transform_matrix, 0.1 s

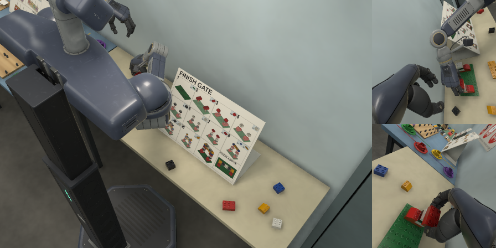R 406 240 103, 0 1 -100, -3 100 1, 41, tips 15 18 124, 23 74 125, 6 75 125, -10 43 56, -22 42 51. L 406 319 311, 0 0 -100, -50 87 0, 42, tips 15 -18 125, 24 -75 125, 6 -75 125, -10 -41 66, -21 -39 59. Base. Camera -324 -727 1328, 44 41 -80, 68 -73 -1
right matrix: -1.000 -0.030 0.000 0.406 -0.030 0.999 0.012 0.240 0.000 0.012 -1.000 0.103; gripper: 0.041; thumb: 0.015 0.018 0.124; index: 0.023 0.074 0.125; middle: 0.006 0.075 0.125; ring: -0.010 0.043 0.056; little: -0.022 0.042 0.051
left matrix: -0.868 -0.496 0.000 0.406 -0.496 0.868 0.000 0.319 0.000 0.000 -1.000 0.311; gripper: 0.042; thumb: 0.015 -0.018 0.125; index: 0.024 -0.075 0.125; middle: 0.006 -0.075 0.125; ring: -0.010 -0.041 0.066; little: -0.021 -0.039 0.059
base: 0.000 0.000 0.000

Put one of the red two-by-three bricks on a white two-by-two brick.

right matrix: -1.000 -0.030 -0.001 0.406 -0.030 0.999 0.011 0.239 0.001 0.011 -1.000 0.101; gripper: 0.027; thumb: 0.017 0.051 0.115; index: 0.022 0.058 0.121; middle: 0.006 0.058 0.120; ring: -0.010 0.042 0.057; little: -0.021 0.042 0.051
left matrix: -0.868 -0.496 0.000 0.406 -0.496 0.868 0.001 0.319 -0.001 0.000 -1.000 0.311; index: 0.024 -0.076 0.125; middle: 0.006 -0.076 0.125; ring: -0.010 -0.040 0.065
